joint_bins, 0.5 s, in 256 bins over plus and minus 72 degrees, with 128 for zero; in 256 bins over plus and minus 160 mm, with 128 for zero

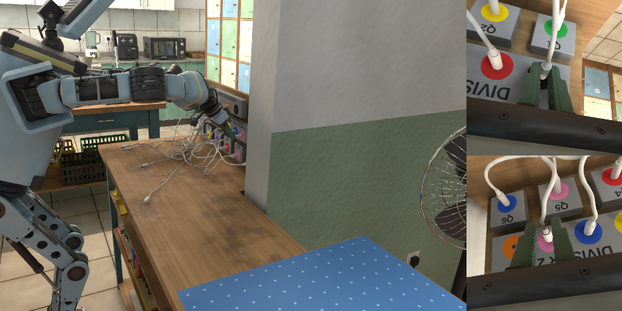R joints 129 43 -114 91 71 -53 58, 672 -269 152, 58 1 -82, 1 100 1, 20. L joints 102 25 -71 78 50 -78 51, 703 151 155, 56 -1 -83, 0 100 -1, 11. Torso joints 424. Base. Camera 62 -1471 568, 43 83 -35, 89 -45 3

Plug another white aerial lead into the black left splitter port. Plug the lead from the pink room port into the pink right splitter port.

128 127 125 128 127 131 130 45 127 128 128 128 128 129 128 0 130 128 128 128
